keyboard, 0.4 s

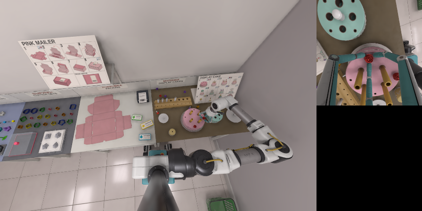R 412 1009 339, 0 100 0, -69 0 -72, 28, tips 0 -21 199, 18 10 199, -18 10 198. Base. Camera 1111, -1 91 42, 100 1 0

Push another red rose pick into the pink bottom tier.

> x22 thumb 0 9 -4 index -11 -6 -4 middle 10 -5 -4
